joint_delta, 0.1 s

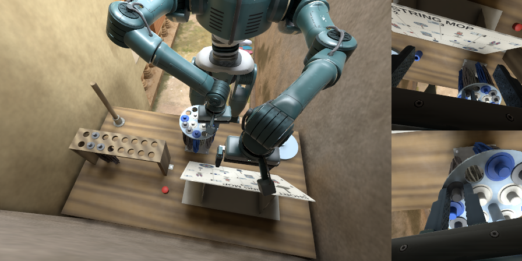R joints 102 14 -119 98 -81 63 -109, 416 -27 222, -1 0 -100, 14 -99 0, 20. L joints 98 2 -93 39 -84 95 -142, 608 58 373, 0 1 -100, 1 -100 -1, 110. Torso joints 508. Base. Camera 778 -46 841, -48 -6 -87, -15 99 2

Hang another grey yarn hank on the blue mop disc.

R520515513511517518493500 L500500500501500500500500 B500500500
